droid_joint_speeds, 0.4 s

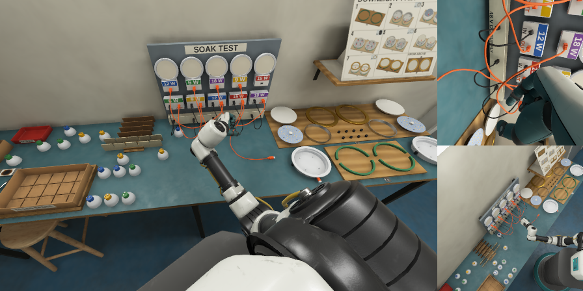R joints 11 8 96 -43 -75 -8, 455 -432 168, -19 -77 -61, 98 -21 -4, 14, tips 15 27 124, 15 67 125, 7 43 74, -10 41 66, -21 39 59. Torso joints 438. Base. Head -36 50. Camera 54 -49 717, 52 -38 -77, -59 -81 0

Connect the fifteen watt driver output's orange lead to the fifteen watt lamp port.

[0.06, -0.13, -0.46, -0.46, -0.28, 0.68, 0.85, 0.000, 0.000, 0.000, 0.000, 0.000, 0.000, 0.000, 0.000, 0.000, 0.000, 0.000, 0.000, 0.000, 0.000, 0.000, 0.000, 0.000, 0.000, 0.000, 0.00, 0.00]
